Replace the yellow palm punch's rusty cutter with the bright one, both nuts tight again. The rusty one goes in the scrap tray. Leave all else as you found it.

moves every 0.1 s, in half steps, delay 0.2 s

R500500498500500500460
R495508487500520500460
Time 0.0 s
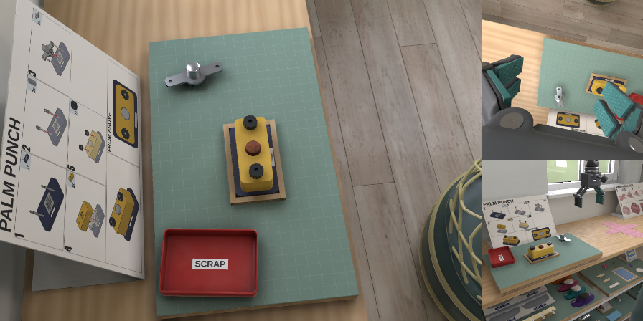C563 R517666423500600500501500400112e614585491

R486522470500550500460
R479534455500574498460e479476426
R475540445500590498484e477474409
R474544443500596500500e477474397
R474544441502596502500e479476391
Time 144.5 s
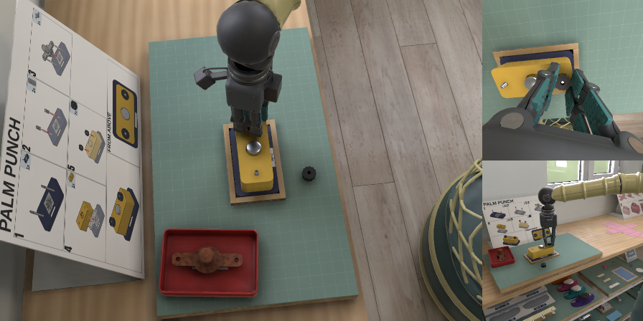C563 R497712377500600500531500595021e563638477

R500500498500604500500e507472487
R500500498500604500500
R500500500500604500500e509470486
R500500500500604500500
R500500500500604500500e510468482
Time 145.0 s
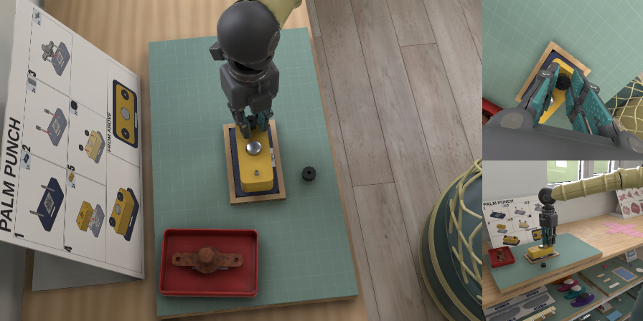C563 R497713377500600499594500533021e565631474

R500500498502604498500
R500500498502604498500e509466475
R500500498500606500500
R500500500500608500500e514460472
R500500500500608498500
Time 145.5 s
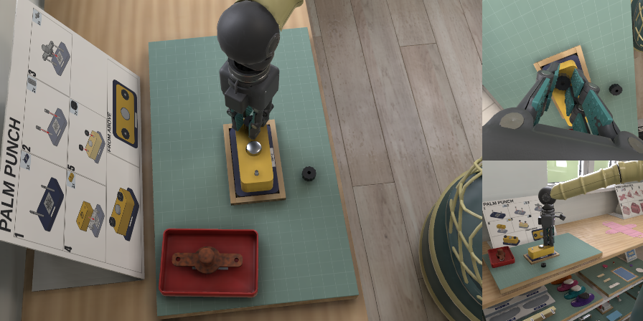C563 R497713377500600499572500431021e569620468

R500500498500608498500e515462467
R500500498502608498500e516464465
R500500498502602498500
R500500498502592500500e516464463
R500500498502582500500
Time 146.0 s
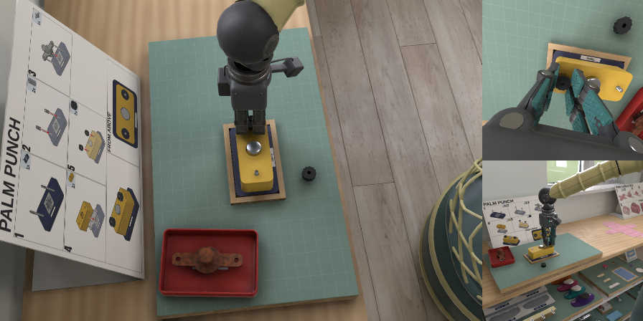C563 R497713377500600500489500401021e572611461

R500500498500574500500
R500500498500562500504e512476472
R500500498502550500500
R500500498502538500500
R500500498500528500500
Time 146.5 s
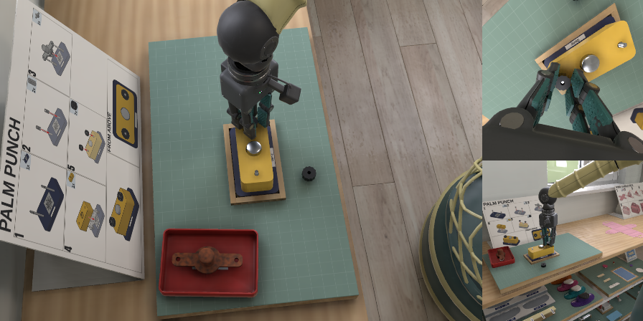C563 R497713377500600499428499431021e576603452

R500500498500516498500
hold
hold
R500500498500502500510
R500500498500502500508
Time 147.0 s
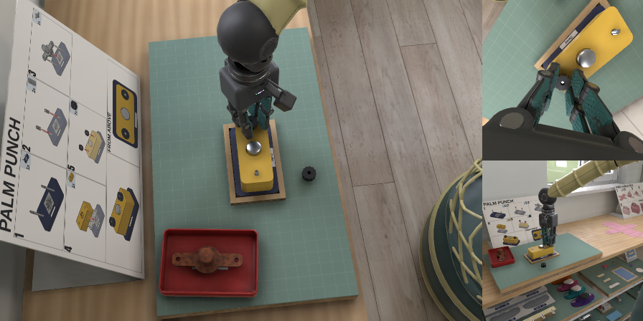C563 R497713377500600500417500444021e578600448

hold
hold
R502494500
R505470497e509492506
R510450492500490500517e514486511
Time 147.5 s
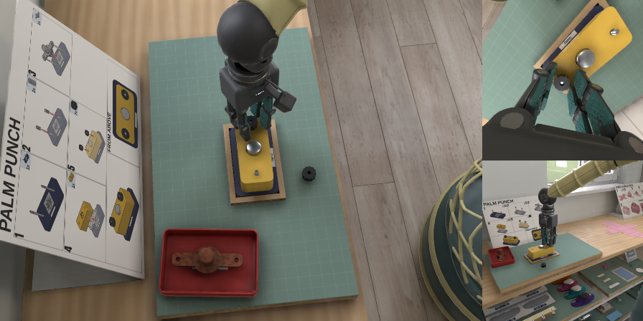C563 R497712377500600499417500445029e578600448

R519462486500452500500e505498524
R529484480500416500500e492514535
R536498475500400500500e488524536
R541500470500396500500e486526534
R544498467500396500500e485528532
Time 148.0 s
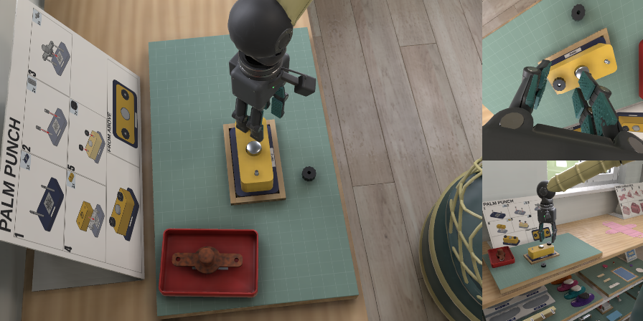C563 R503705373500600500457500410046e578601455

R542498466500396500500e483530529
R544502469500396500500e482532525
R541500470500396500500e483532521
R541502470500394498500e480534518
R537506471498400498500e479536514
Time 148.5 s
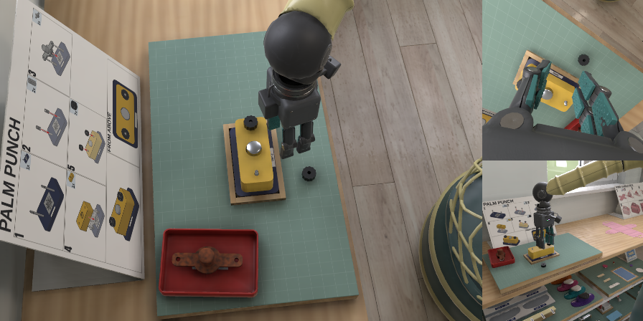C563 R514705365499600500544500410046e575607461

R532524476498420500500e480534508
R527540481500444500500e479532502
R517546489500470500500
R505544495
R500526500
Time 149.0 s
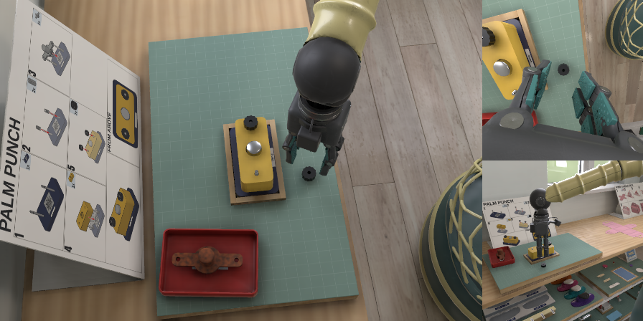C563 R523711358500600500593500464046e570616464

hold
hold
R502502500500500500488
R500514500
R500528500
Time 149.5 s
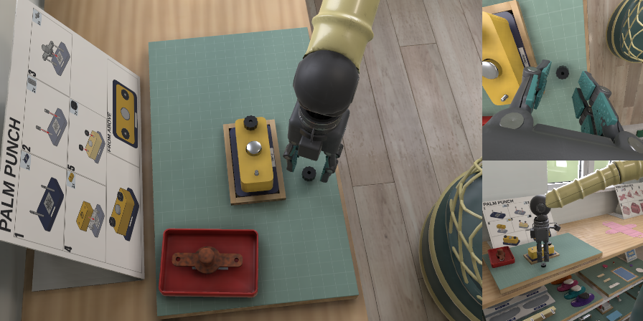C563 R523716358500600500594500465046e568618463

R500532498e490518498
R502530498
R500528500
R500524500
R500514500
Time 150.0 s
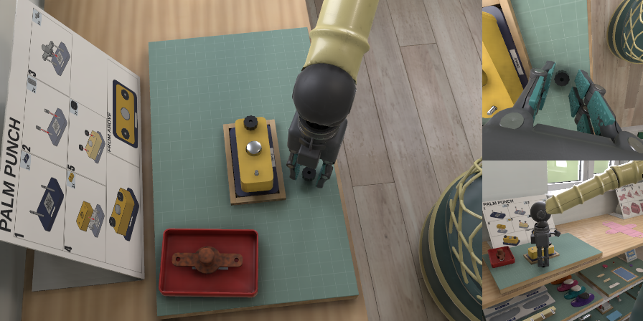C563 R523723358500600500594500465034e566621462

hold
hold
R500500498500500500482
hold
hold
hold
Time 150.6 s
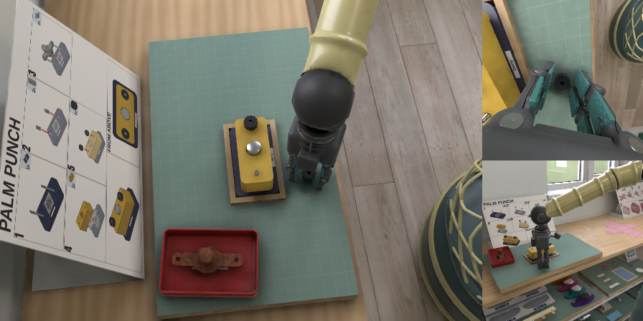C563 R523726358500600500594500465032e565622462

R502496500500498500500
R500474500500486500500
R500446500500470500500e507494516
R498426500500440500500e507500524
R494420501500414500500e503506523
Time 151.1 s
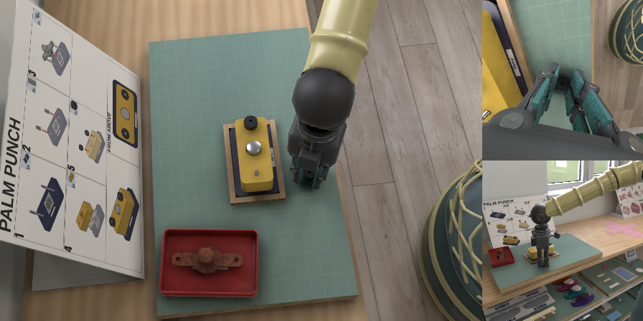C563 R523724358500600500595500470021e566622462

R484436499500404500500e495518515
R475460494500404500500e487528505
R467480493500404500500e480538498
R460492493500404500500e479540495
R459498493500404500500e477542491
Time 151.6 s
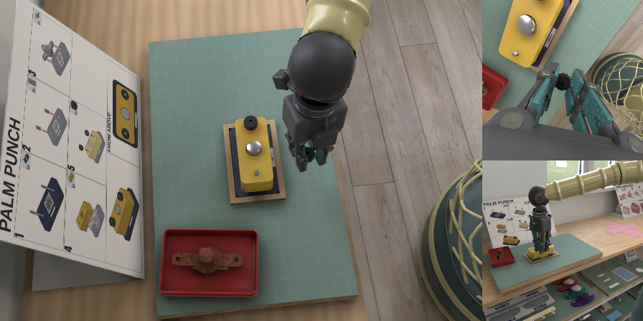C563 R520706358500600499590500544021e566625467

R457500493500404502500e478542489
R455500492500406502500e480540487
R456500495500408502500e481536484
R462506494500420502500e485532486
R473512494500440500500e488526489
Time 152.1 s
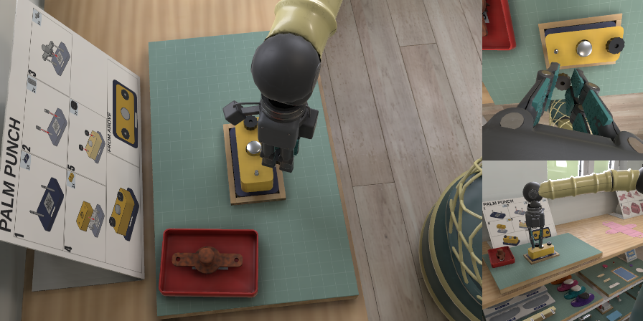C563 R508705356501600500520500598021e560636465

R484512497500464500500e492518492
R494506499500486502500
hold
hold
hold
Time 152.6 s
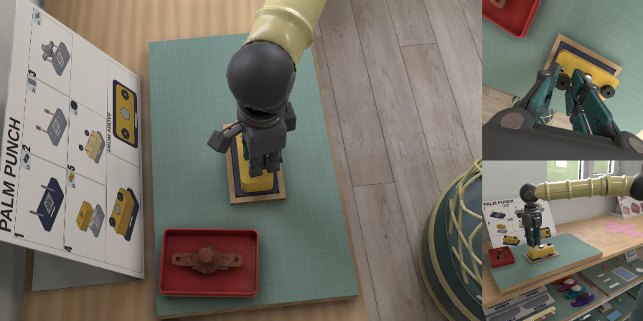C563 R502707355500600500473500596021e557642462

hold
R500502498
R497504497
R495506495
R495506495
R495506495
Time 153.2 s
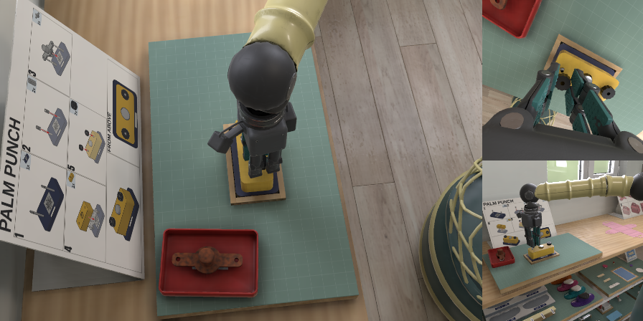C563 R501707354500600500473500596021e557642462

R495506495
R495506497
R497508497
R500506498
R500504498
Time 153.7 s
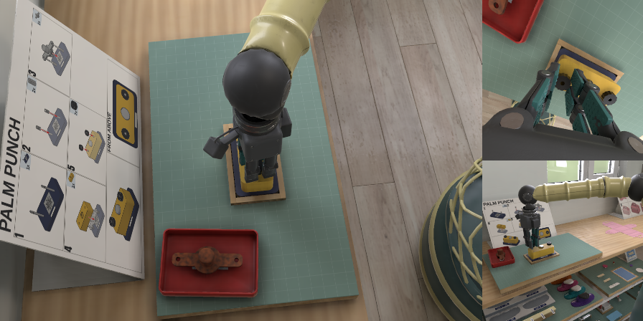C563 R500709353500600500473500596021e556643460

hold
hold
R502500500
R502502500
hold
R500500500
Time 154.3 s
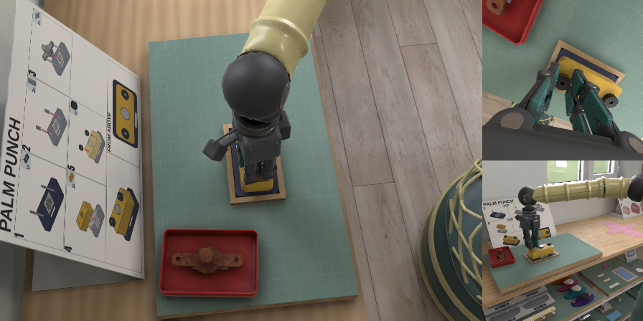C563 R500710353500600499473500596021e556644460

R500500500
R500504500
R500506500
R500506498
R500504498
hold
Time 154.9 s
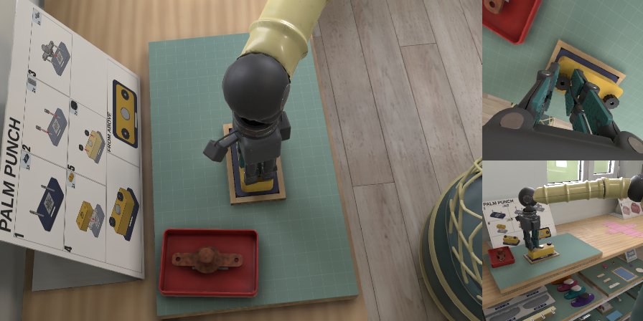C563 R500711353500600500473500596021e556644460

R500502500
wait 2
R500502500502544500500e501494496
R500502500502588500500
R500502500502604500500e506474489
R500502500502604498500
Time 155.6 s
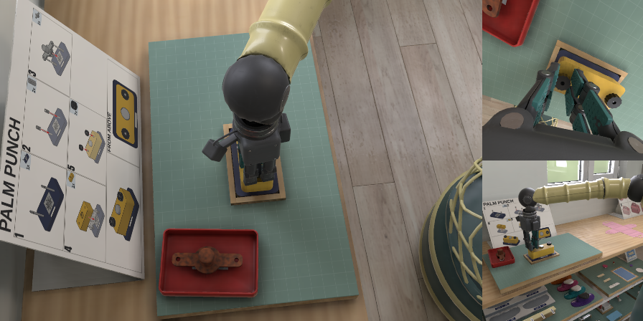C563 R500712353500600500496500600021e556642460

R500502500500604498500e508472490
R500500500502606500500e508474490
R500500500502604500500
R500500500500604500500e509468486
R500502500502604500500
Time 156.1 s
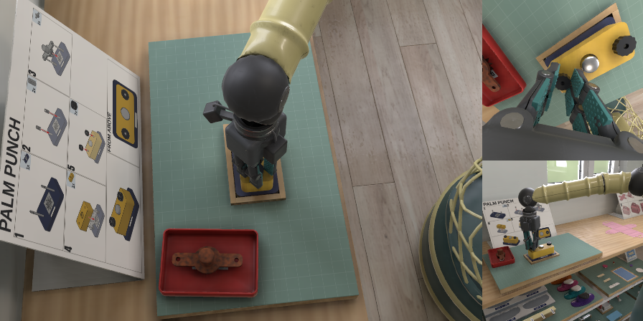C563 R500712353500600500582500558021e559634457

R500502500502604500500e512466482
R500502500500604500500
R500502500500604498500e513468480
R500502500502606498500e513466478
R500500500502608500500
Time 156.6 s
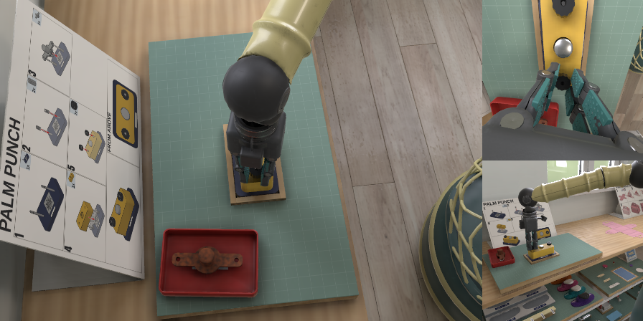C563 R500712353500600499596500473021e561627454

R500500500500610500500e518460473
R500500500500610500500e518464473
R500500500502608500500
R500500500502610498500e520460463
R500500498502610498500
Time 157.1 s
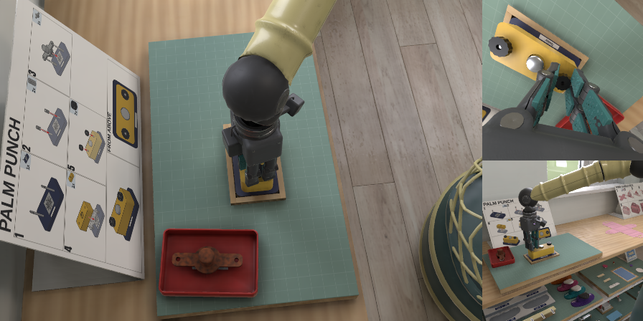C563 R500712353500600500526500403021e566617447

R500500500502608500500e525462458
R500500500502608500500
R500500500502610500500e528462449
R500500498504610501500
R500500498502610498500e529464441
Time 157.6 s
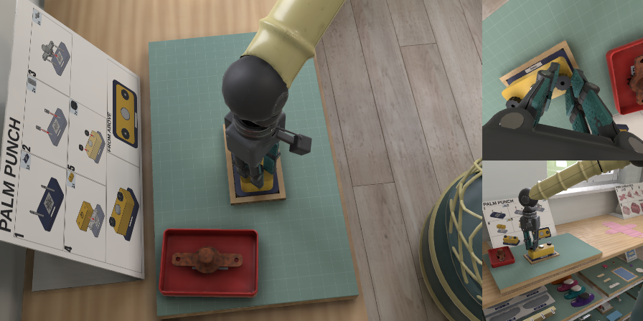C563 R500712353500600499422500437021e574604434

R500500498502608500500
R502500500502608500500e532472437
R500500500502588500500
R500500500502544500500
R500500500502512500500
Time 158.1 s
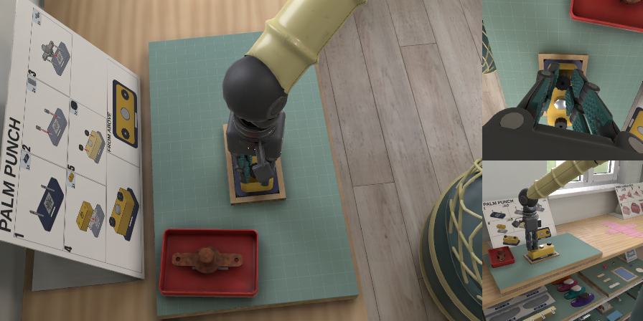C563 R500712353500600500406500534021e582595418

hold
hold
R500500500500500500510
R500500500500500500507
hold
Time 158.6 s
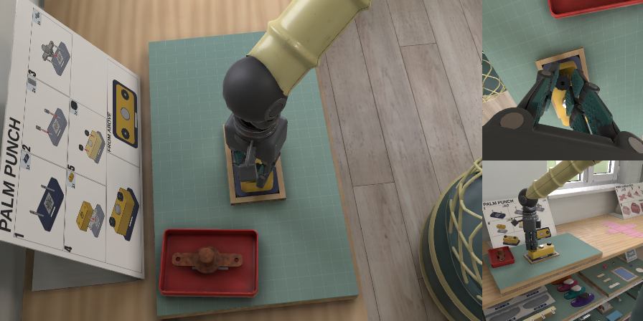C563 R500712353500600500410500545021e583595417

hold
R500500500500478500500
R500500500500434500500e477516540
R500500500500402500500
R502500500500392500500e466532562
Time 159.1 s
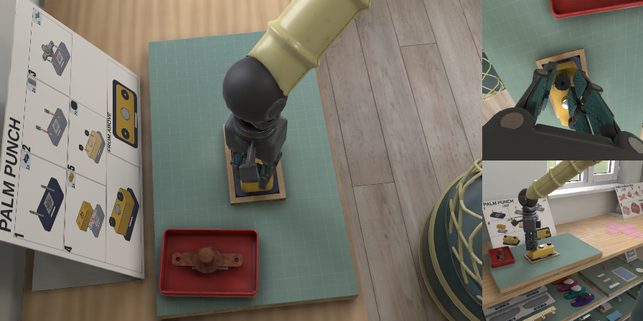C563 R500712353500600500408500538028e582595418

R502500498500392500500
R500500500498392500500e469538557
R500500500498390498500
R500502500500390500500e469544549
R500500498500392500500
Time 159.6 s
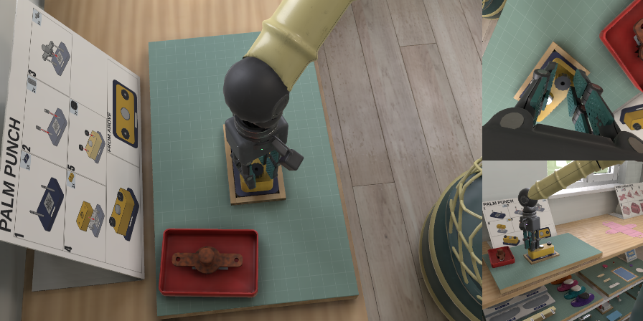C563 R500712353500600500424500435028e572606436

R500500500500390500500e475542542
R500500500500390500500
R500502500500392500500e478542534
R500500498500392500500
R500500500498390500500e479544530
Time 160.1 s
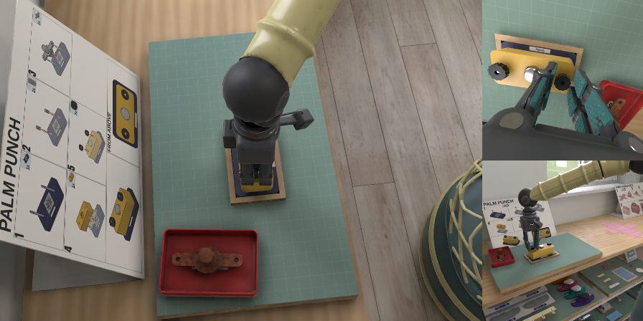C563 R500712353500600500508500400028e567615445

R502500500498392500500
R502502500500394500500e483540523
R500500498500394500500
R500500498500396500500e484538515
R500500500500396500500
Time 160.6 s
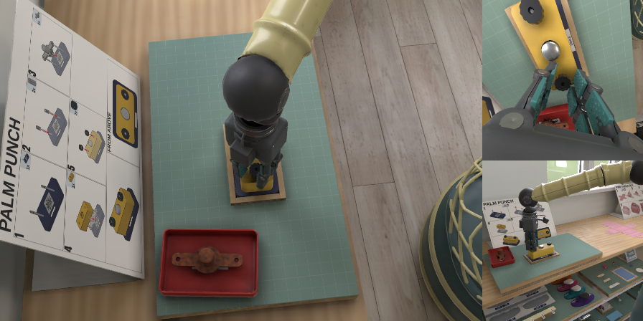C563 R500712353500600500594500465028e561628454

R500500500500396500500e487536514
R500500500500396500500
R500502500500396500500e489532512
R502500498500396500500
R500500498500396500500e492528508
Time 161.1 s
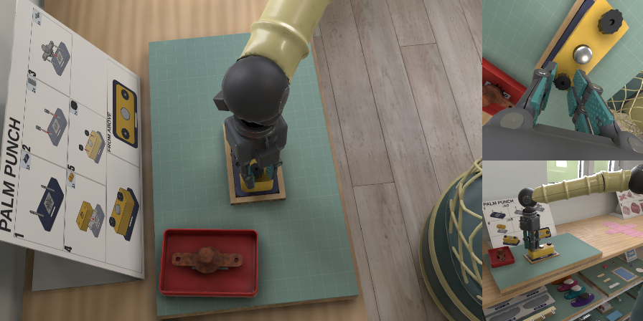C563 R500712353500600500580500560028e558637458

R500500500500396500500e492532510
R500500500500396500500
R500500500500400500500e492526507
R502500498500432500500
R500502500500472500500
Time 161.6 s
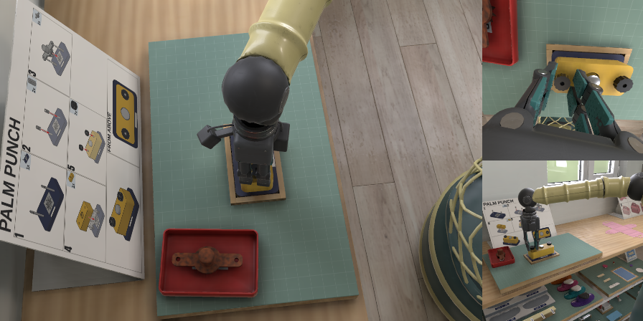C563 R500712353500600500503500600028e556643459

hold
R500500498500500500490
hold
hold
hold
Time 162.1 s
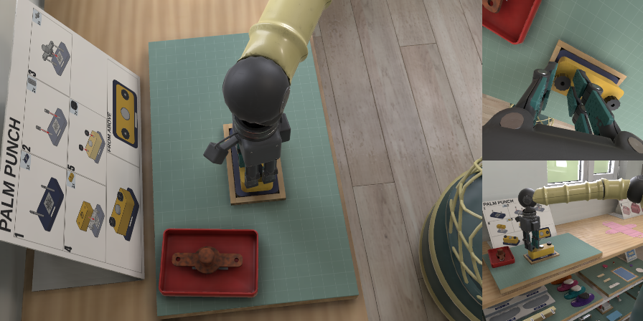C563 R500712353500600500472500596028e555645460

R502498500500504500500
R502498500500536500500
R502498500500578500500e505484497
R500498500500600500500
R500498498500606500500e508474492
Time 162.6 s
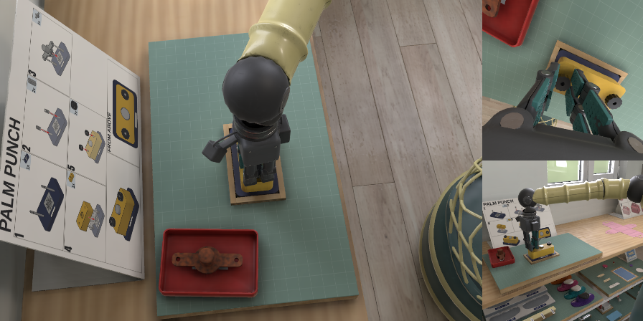C563 R500712353500600500484500599022e556644460

R500498498500606500500
R500498498500604500500e508472492
R500498498500604500500
R500498500500604500500e509470488
R500498498502604500500
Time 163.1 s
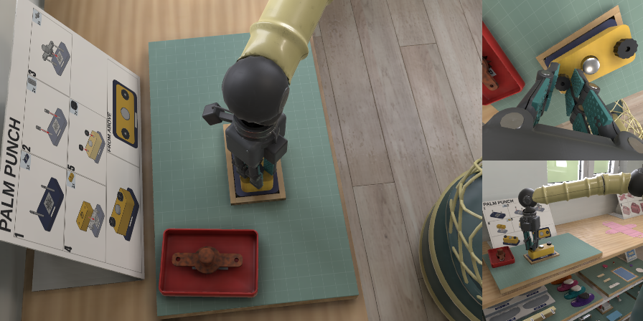C563 R500712353500600500573500569022e558637458

R500498498502604500500e512468484
R500498498500604500500
R500498498500604500500e514466485
R500498500500606500500
R500498498500608500500e515464477
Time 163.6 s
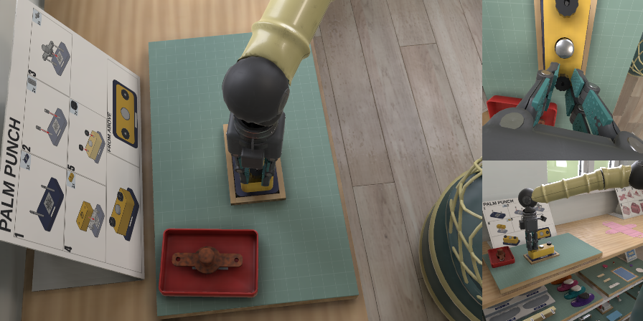C563 R500712353500600500594500467022e561627453

R500498498502608500500
R500498498502610500500e517462471
R500498498502610500500
R500498500500608500500
R500498500500610500500e522460464
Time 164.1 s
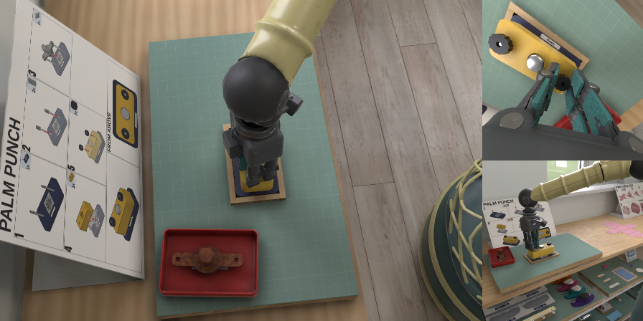C563 R500712353500600500520500402022e566616446

R500498500502610500500
R500498500502610500500e524460456
R500498498502610500500
R500498500502608498500e530462449
R500498500502608498500
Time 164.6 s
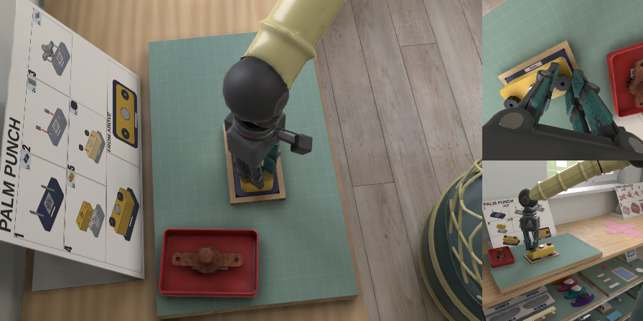C563 R500712353500600500432500427022e572607438

R500498500502610500500e531466443
R502498500502610500500
R500498500502596500500e528474445
R500498500502554500500
hold
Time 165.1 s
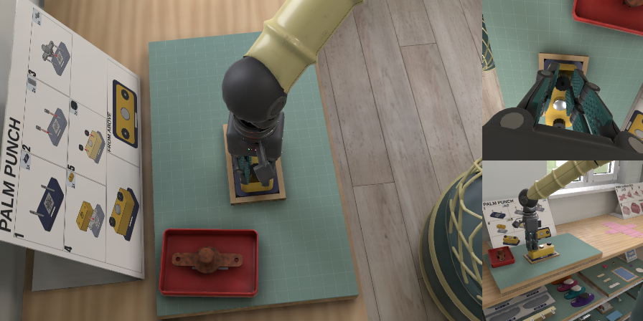C563 R499712353500600499402501522022e580597423

hold
R500498500502500500510
R500498500500500500506
hold
R502500500
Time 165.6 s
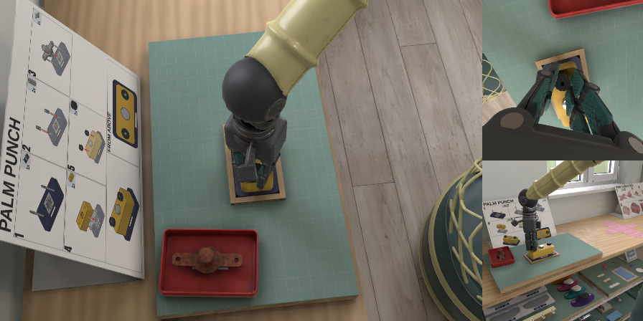C563 R499712353500600500411500545023e582596419

R502500500502498500500
R500500498500466500500
R500500498500422500500e476522544
R500502502500398500500
R500500502498392500500e468534561
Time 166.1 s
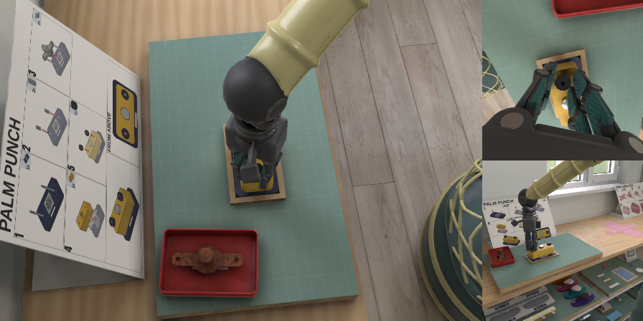C563 R500712353500600500406500535028e581596420

R500498498498390500500
R500500500500390500500e470538553
R500502500500390500500
R500500500500392500500e471542547
R500500500500392500500
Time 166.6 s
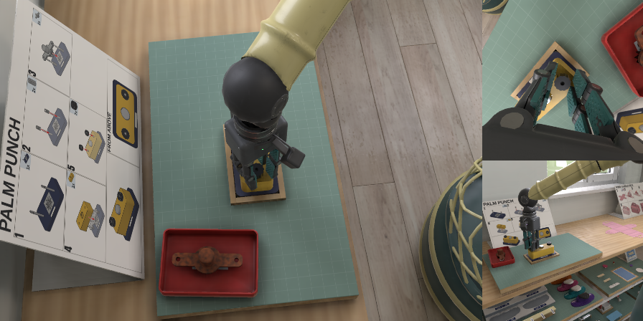C563 R500712353500600500421500438028e573605435

R500500500498390500500e475544540
R502500498498390500500
R500500500500392500500e479542532
R500500498500392500500
R500502500500390500500e480544526
